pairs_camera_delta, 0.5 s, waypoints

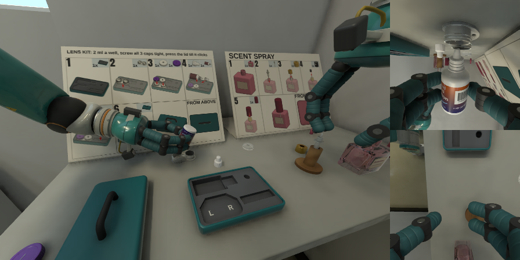R 228 -2 200, 0 90 43, -30 -41 86, 32, tips 0 -25 145, 12 24 147, -12 24 147. L -28 17 310, 96 20 22, -11 -43 89, 26, tips 0 21 145, 12 -21 146, -12 -21 146. Base. Head -14 26. Camera 216, 0 -90 -44

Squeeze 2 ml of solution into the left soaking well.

R: position x=+0 y=+0 z=+0 grip=+1 thumb thumb_x=+0 thumb_y=-1 thumb_z=+0 index index_x=+0 index_y=+0 index_z=+0 middle middle_x=+0 middle_y=+0 middle_z=+0 | L: position x=+0 y=+0 z=+0 grip=-14 thumb thumb_x=+0 thumb_y=-12 thumb_z=-4 index index_x=+0 index_y=+11 index_z=-3 middle middle_x=+0 middle_y=+9 middle_z=-3 | base forward=-1 left=+0 turn_left=+0.0 | head pan=+0.0 tilt=-0.1
